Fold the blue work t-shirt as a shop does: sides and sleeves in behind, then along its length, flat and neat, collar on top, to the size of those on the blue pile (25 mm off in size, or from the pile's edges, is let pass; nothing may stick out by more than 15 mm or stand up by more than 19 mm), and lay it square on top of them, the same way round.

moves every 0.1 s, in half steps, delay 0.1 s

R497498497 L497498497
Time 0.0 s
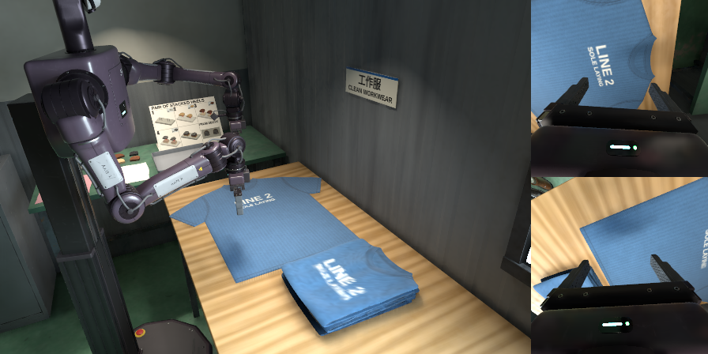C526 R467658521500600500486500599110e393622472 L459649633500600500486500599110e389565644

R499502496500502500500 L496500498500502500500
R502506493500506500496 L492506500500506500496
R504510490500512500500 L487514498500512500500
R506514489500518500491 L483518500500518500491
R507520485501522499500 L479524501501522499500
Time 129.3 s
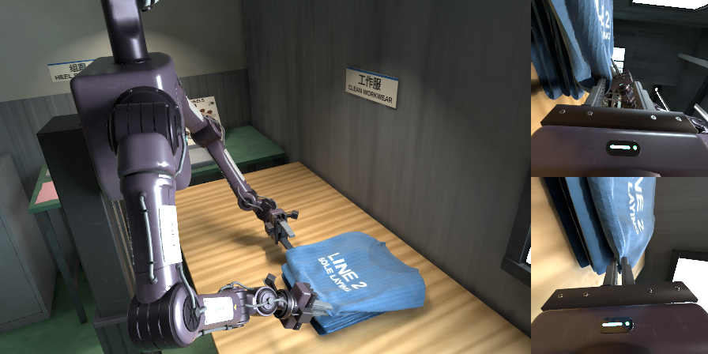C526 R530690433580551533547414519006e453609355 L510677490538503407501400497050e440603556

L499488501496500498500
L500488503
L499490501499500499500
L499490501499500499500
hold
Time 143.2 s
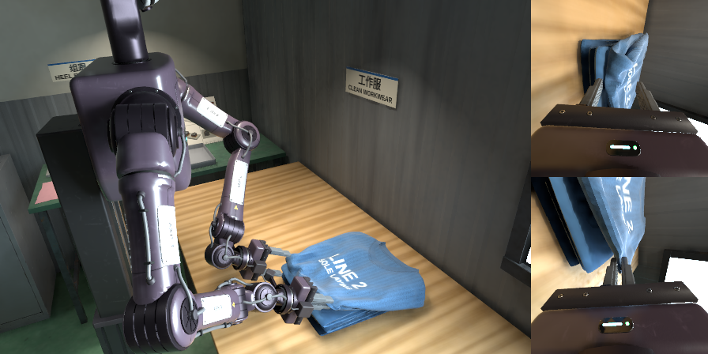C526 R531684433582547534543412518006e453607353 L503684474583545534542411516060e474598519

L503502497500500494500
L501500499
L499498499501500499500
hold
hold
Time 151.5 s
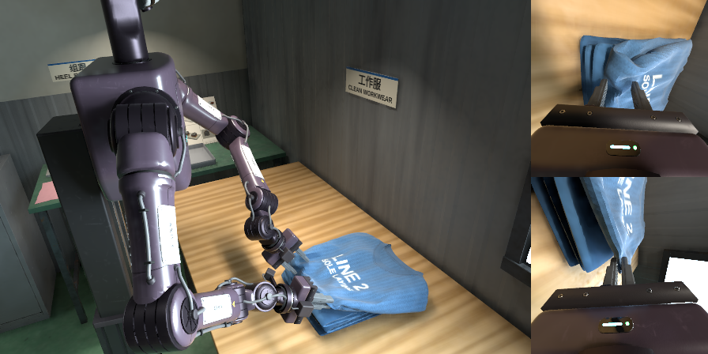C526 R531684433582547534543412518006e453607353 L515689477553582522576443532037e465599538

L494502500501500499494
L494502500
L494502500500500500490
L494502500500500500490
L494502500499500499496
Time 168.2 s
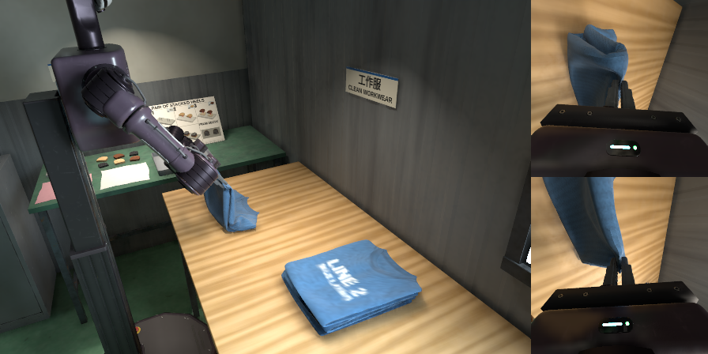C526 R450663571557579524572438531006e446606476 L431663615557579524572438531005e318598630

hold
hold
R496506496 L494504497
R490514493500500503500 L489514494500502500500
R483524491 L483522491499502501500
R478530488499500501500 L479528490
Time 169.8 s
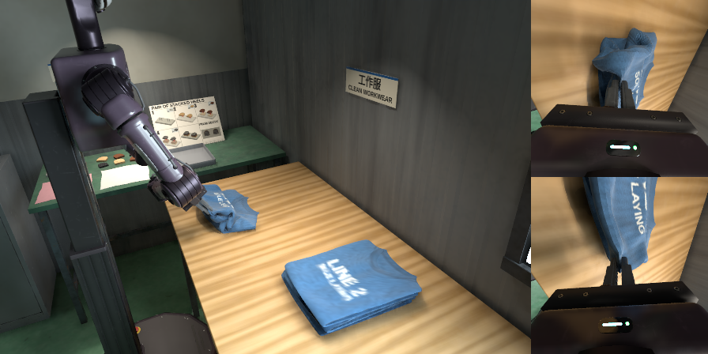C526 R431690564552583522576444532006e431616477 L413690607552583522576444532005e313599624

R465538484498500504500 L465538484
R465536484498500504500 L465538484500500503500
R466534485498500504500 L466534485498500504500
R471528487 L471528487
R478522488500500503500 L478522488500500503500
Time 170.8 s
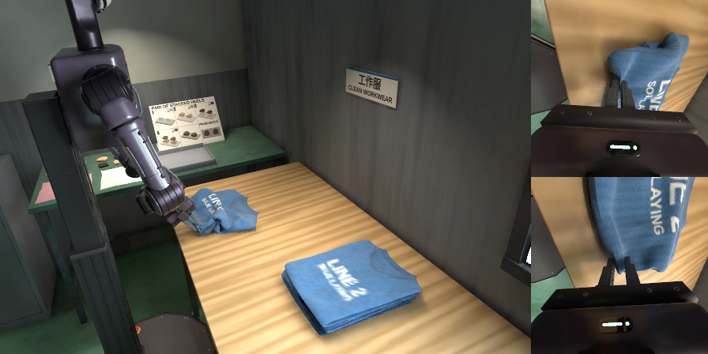C526 R420702559549585521578447533026e422620476 L402702603549585521578447533012e312601620

hold
hold
R499500496
R499498496
R494494497500500500504 L496494496
R490488496500500500505 L492486494500500500506
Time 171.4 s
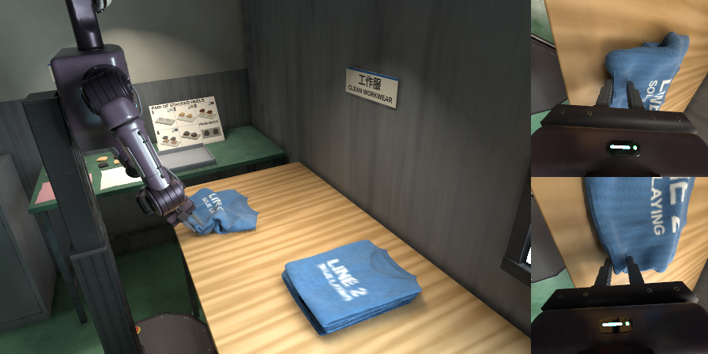C526 R420702559548585521578447533026e422620476 L402702603549585520578447533026e311600620

R485478493 L485478493
R482472490500500500509e521492510 L480472491500500500510
R485470490 L483470491
R492470494500500500504 L489470494500500500512
R494470497498500504500 L496468496498500504500
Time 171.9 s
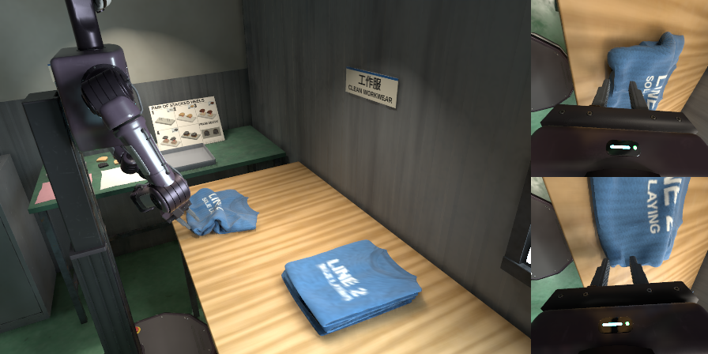C526 R416695557548585521578448533039e427618478 L398695601549585520578447533039e308595623

R494468497496500510500 L496468496497500511503
R499468496494500514500 L497468497494500514500
R497468497493500515505 L499468499494500514503
R500468497494500514500 L501466499494500514500
R503468500494500514500 L503468497494500514500
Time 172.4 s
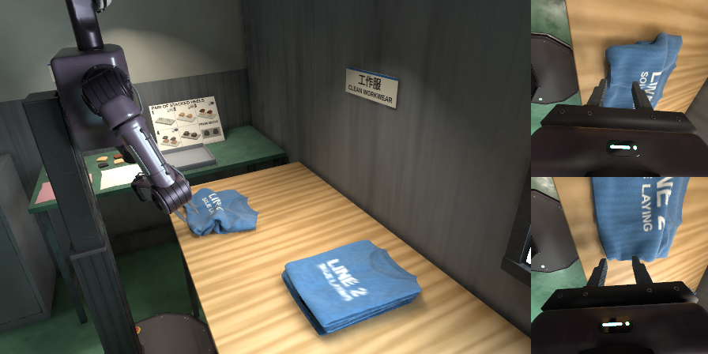C526 R416687557538591516584459536044e426618472 L397687601539591516584458535045e309590629

R504474499494500511500 L504474499494500511500
R503482500498500507500 L504482499497500508500
R503492500500500503500 L501490499
R500496497500500500505 L500496497500500500504
hold
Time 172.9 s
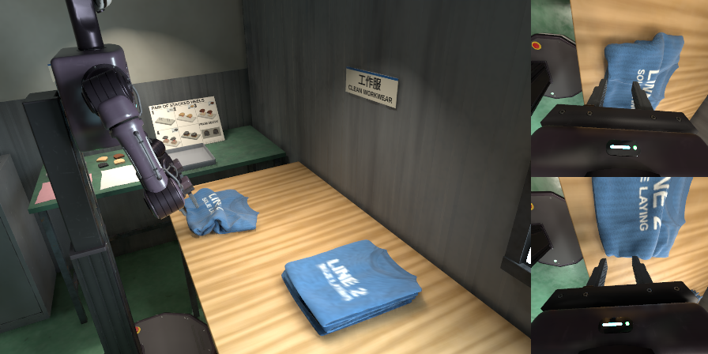C526 R417682558531594513587466537044e423618469 L398682601532594513587466536045e309589630

hold
R499500499500500500497
hold
hold
R500500497500500500507
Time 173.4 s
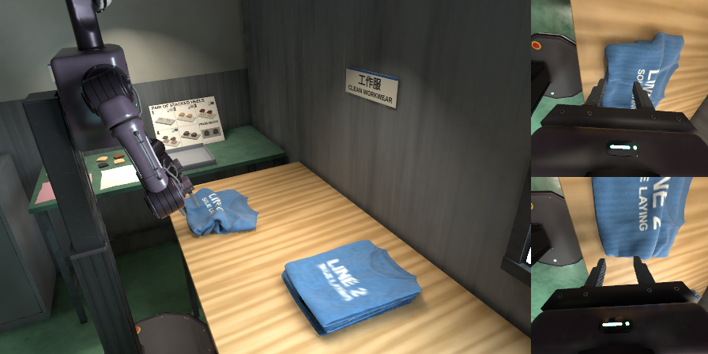C526 R417682558531594513586466537049e423618469 L398682601532594513587465536049e309589630

hold
L499498499500500500503
hold
hold
hold
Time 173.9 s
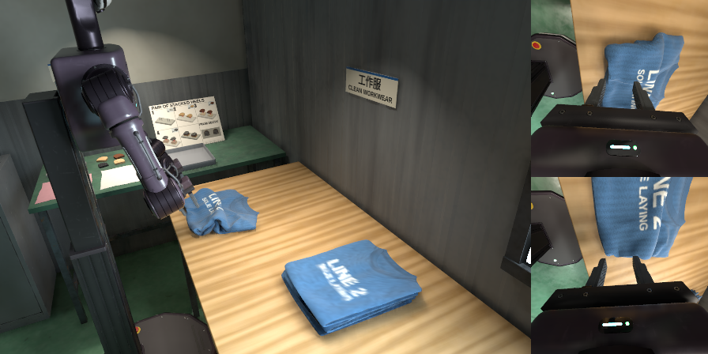C526 R417682558531594513586466537046e423618469 L398682601532594513587466536049e309589630

L500500497500500500495
hold
hold
L499498499500500500504
L497498497500500500514
hold
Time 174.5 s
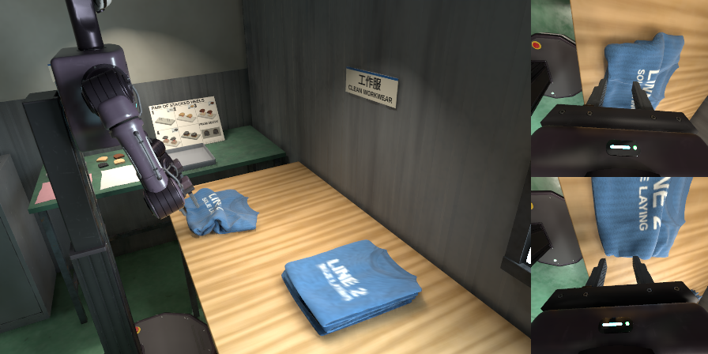C526 R417682558531594513586466537046e423618469 L398682601532594513587466536046e309589630

hold
R503498500500498500500 L501498501
R510498502499494501503 L503496503501500501486
R517498503496488501500 L504494507500502503500
R523500503496484501497 L505494509
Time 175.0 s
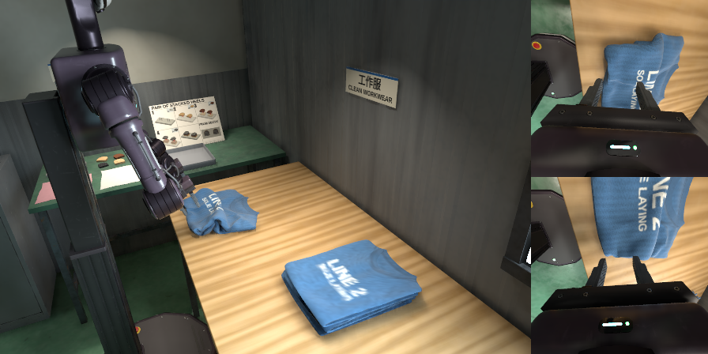C526 R418682558530594513585467540046e421619468 L399681602531594513587466536060e309589630

R528500506494482503500 L507494510500502503500
R532500508493478504493 L508492514498502504496
R538498511491474503500 L509490519498502504500
R544500511491472503500 L511490520500502506500
R545500512490470504500 L511488520500504506500
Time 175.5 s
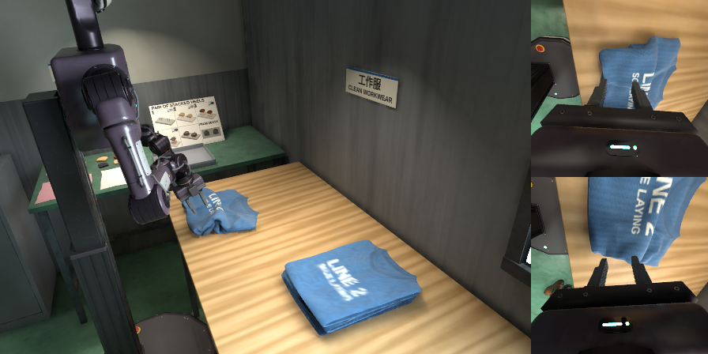C526 R428682561525596512575473560042e410621466 L401679607528595511589470535044e309591628

R545500509490470504497 L511488520498504504500
R545498512493470504507 L511490520498502504500
R544500511493470504500 L511490520500502506503
R544498511490472504500 L509488519500504506500
R544498511490472504497 L509488519498504507500
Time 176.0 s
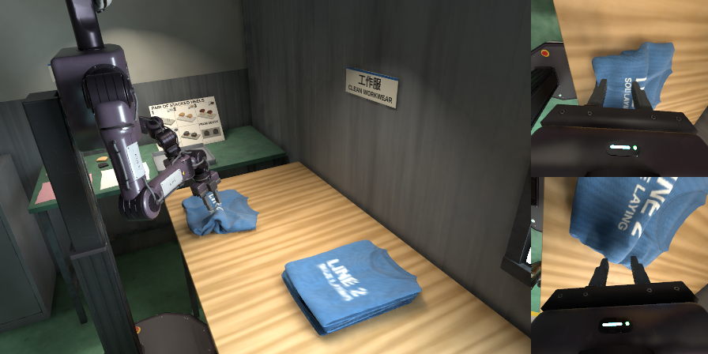C526 R441682565517598509556483581039e404623475 L405677613524597510591474532044e311598623

R544498511491470503507 L511490520498504507500
R544500511491470503500 L511490520498504504497
R545502512493472504500 L511490520498502504500
R544506514494470506500 L511490520500502506493
R545512512496470507500 L511488520500504506500
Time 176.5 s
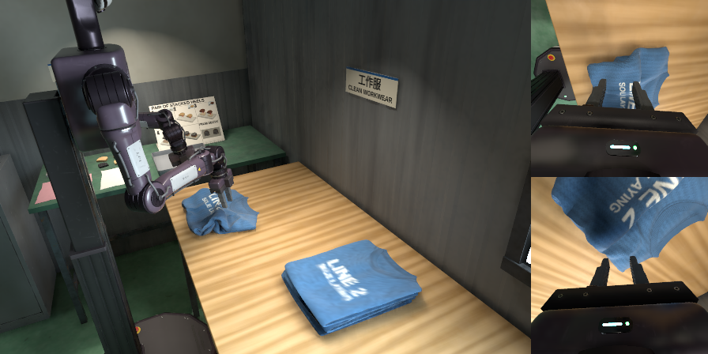C526 R453683569511599505531492595036e406623487 L408674619519598507593479529042e319604622

R545520512496470507500 L511488520498504504500e536508521
R545524512496470504500 L511490520498502504500e535494536
R545526512496470504500 L509490521500502506500e539486546
R544528511496470507500 L511488520498504507500e539484546
R537530509496472507500 L511488520497504506503e536480543
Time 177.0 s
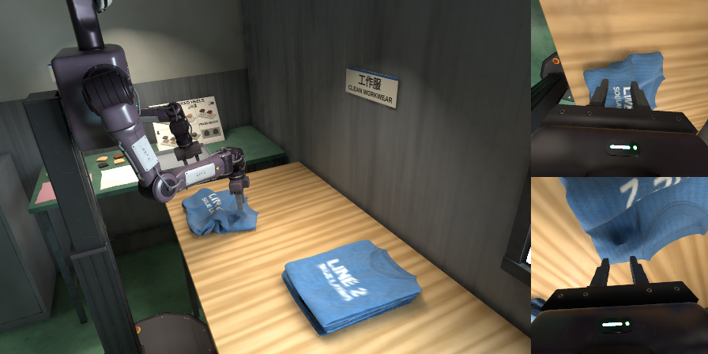C526 R466690573504600502502498600036e415620499 L411671626515599506595484527040e328603631

R530528508497474503500 L511488520498504504500e533478540
R522528506499478501500 L509488519500504506497e532480536
R518526505499486501500 L507488516e529482528
R514524503500492500500 L508490514500502503500e525484523
R510522502500494500500 L507492513498502504500e522486520
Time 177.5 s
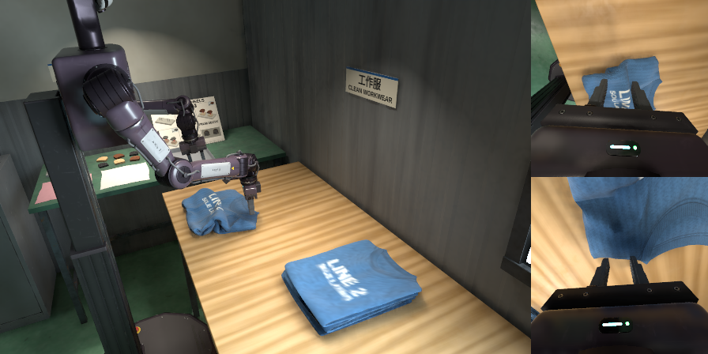C526 R474698575500600500482500598036e424615506 L414668632510599505596489524042e335597641

R508520500500494500500 L504492510e519486517
R506514500 L503494506500502503500e514488514
R501508499501498499500 L501496504e511494509
R499502499 Le507498504
hold
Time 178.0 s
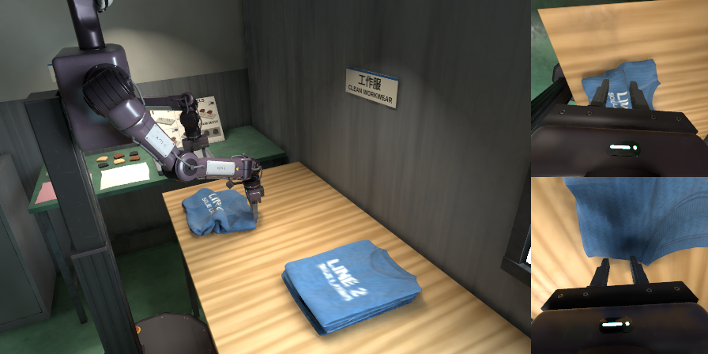C526 R476703576500600500478500598036e426613509 L416667635508600504597491523037e338594644

hold
hold
R500502497
R499506499
R496510498
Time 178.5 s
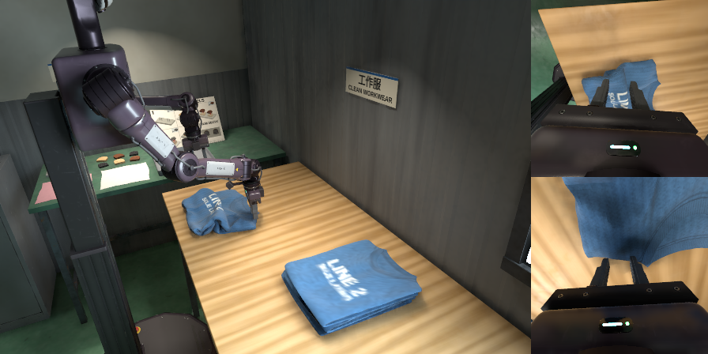C526 R476703576500600500478500598036e426613509 L416667634508600504597491522037e338594644

R494512500 L499498499
R494512500
R496512498501500501500
R497510497
R497506497
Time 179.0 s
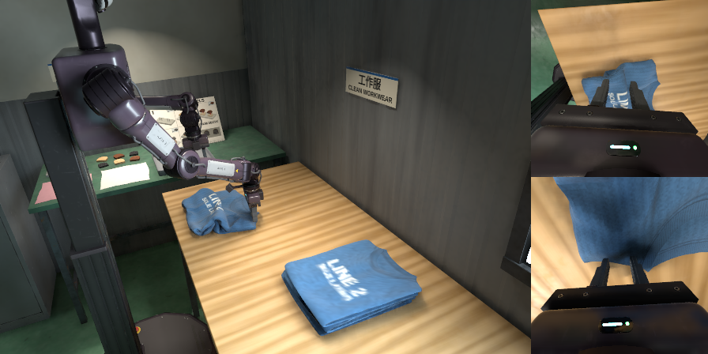C526 R475707577500600500478500597036e427611511 L416667635508600504597491522037e338594644

R496502498
hold
R497498497
hold
hold
R500500497
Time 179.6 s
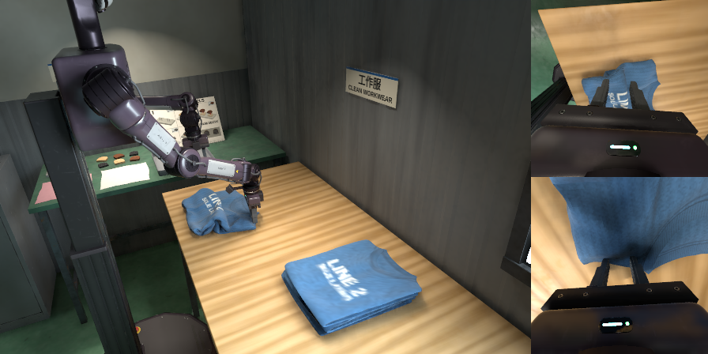C526 R474708577500600500478500598036e427611512 L416667635508600504597491522037e338594644

R499504496
R497504497e514486512
R499504499
hold
hold
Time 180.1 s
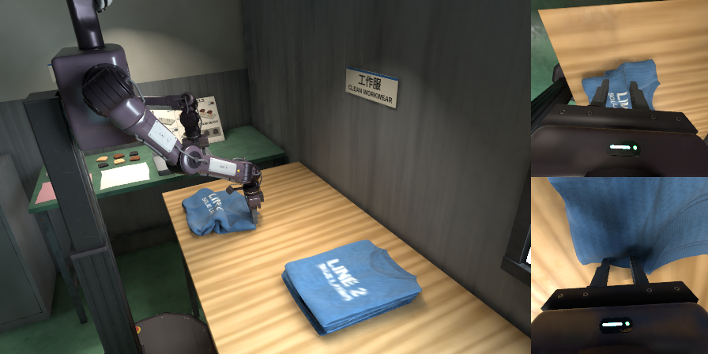C526 R475709577500600501478499597036e429609513 L416667634508600504597491522037e338594644

R497504494
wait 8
R499504496499500499490
R499504496499500499490
R497504494500500500490
hold
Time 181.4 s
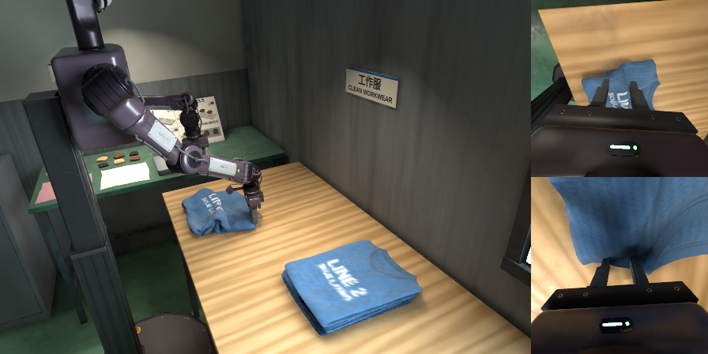C526 R475709577500600501477499597036e429609513 L416667635508600504597491522037e338594644

R497502494
R497502494497500500503
R499504493497500500497
hold
hold
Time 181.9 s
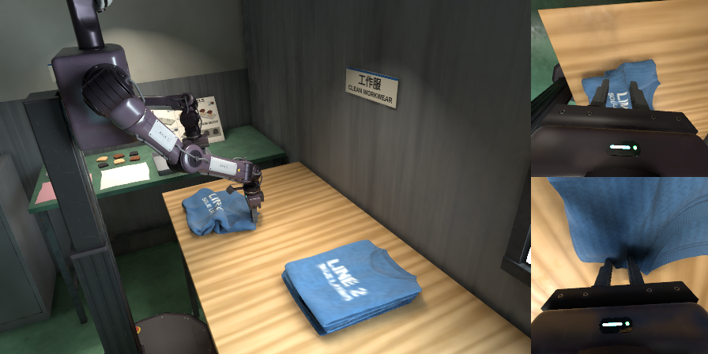C526 R475709577499600500477500597026e430608514 L416667635508600504597491522037e338594644

hold
R497504494
hold
R497504491499500499492
hold
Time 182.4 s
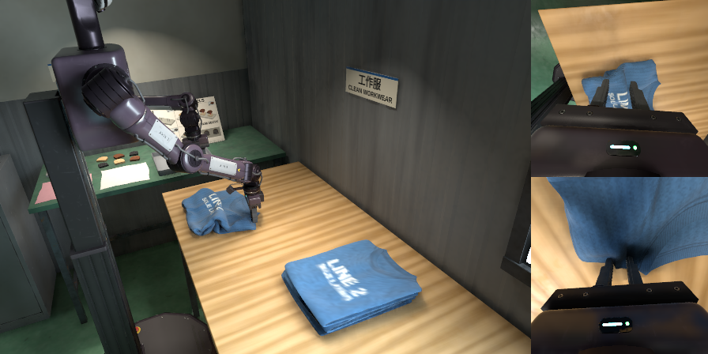C526 R475709577499600500477500597016e430608514 L416667635508600504597491522037e338594644

R497504491
R497504491500502500500
R497504491500502500494
hold
R497506491
hold
R497504491499500499495
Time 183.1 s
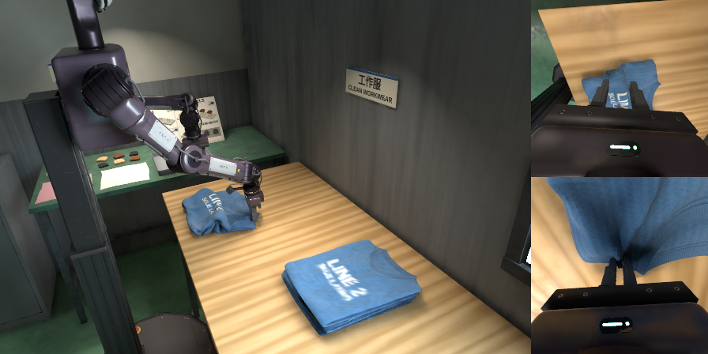C526 R475709577500600501478499597010e429609514 L416667635508600504597491522037e338594644

R497504491499500499495
L500498497
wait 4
R497506491
hold
R497504491499500501500
hold
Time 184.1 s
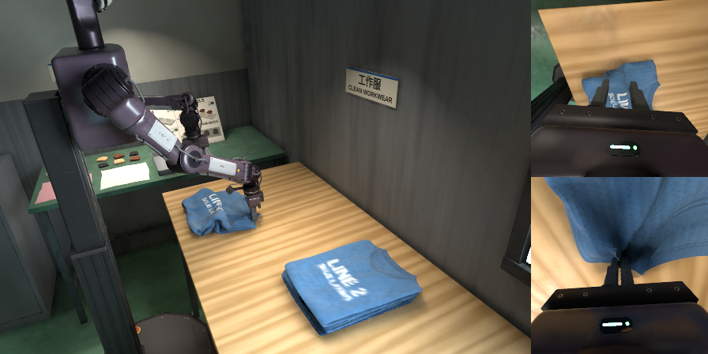C526 R475709577500600501478499597004e429609513 L416667635508600504597491522037e338594644

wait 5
R497506491
hold
R497504491
hold
hold
hold
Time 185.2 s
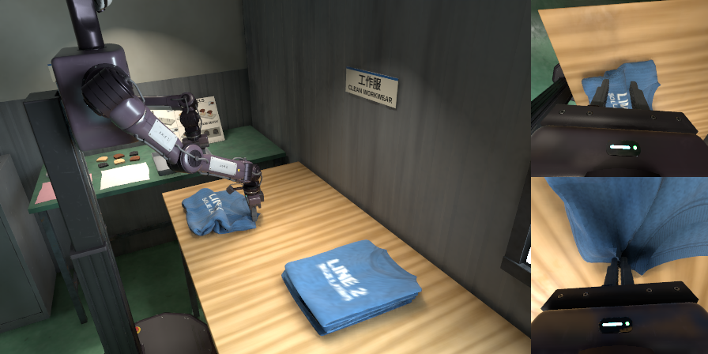C526 R475709577499600500477499597004e430608514 L416667635508600504597491522037e338594644

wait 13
R497506491
hold
R497504491
hold
hold
hold
hold
hold
hold
hold
hold
hold
hold
hold
hold
R497506491
hold
R497504491
hold
hold
hold
R497504491500500500497
hold
